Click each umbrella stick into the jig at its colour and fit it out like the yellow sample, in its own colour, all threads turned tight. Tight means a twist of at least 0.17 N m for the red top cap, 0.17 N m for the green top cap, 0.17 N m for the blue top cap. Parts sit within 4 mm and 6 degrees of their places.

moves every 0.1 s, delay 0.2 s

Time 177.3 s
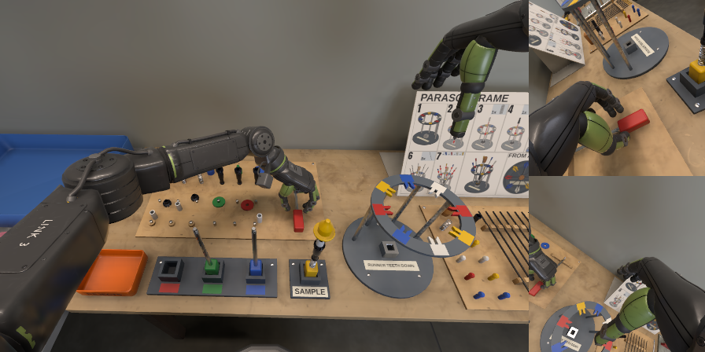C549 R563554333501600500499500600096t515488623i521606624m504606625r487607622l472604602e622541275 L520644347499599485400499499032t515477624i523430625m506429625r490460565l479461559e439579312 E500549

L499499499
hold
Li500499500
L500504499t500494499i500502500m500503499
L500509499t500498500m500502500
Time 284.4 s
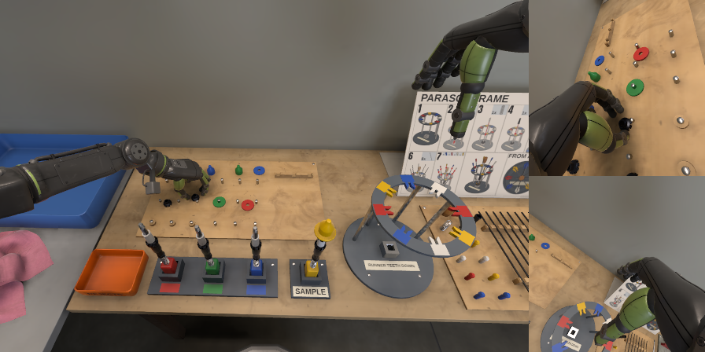C549 R563554333501600500499500600096t515488623i521606624m504606625r487607622l472604602e623541275 L447653365500600499413499451027t515473624i523432625m506431625r490460566l479461559e394573295 E500549

Lt500496500i500505500m500505500
L500501499500499499500t500496500i500505500m500505500
Lt499500500i500500499m500505500
L500501498500501500500i500499500m500505500
Li500499500m500505500
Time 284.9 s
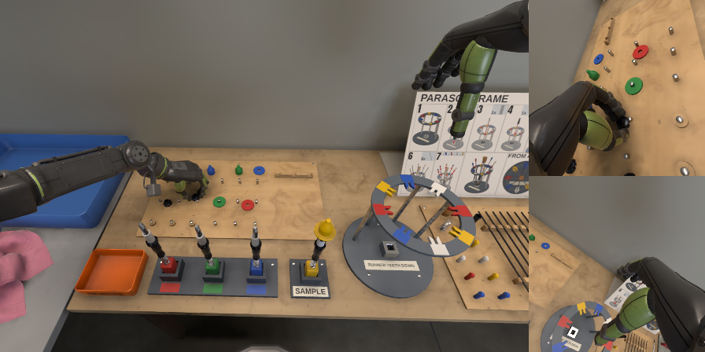C549 R563554333501600500499500600096t515488623i521606624m504606625r487607622l472604602e623541275 L447654365500600500413500450018t515471625i524438626m506439625r490460566l479461559e395575295 E500549

Lt500498500m500500499
L499501499t501493498i500502499m500501498
Lt501488497i499504499m500503498r500500497l500500498
L500498498t501486496i499505498m500505498
L502484497500501500500t501489497r500500497l501500497
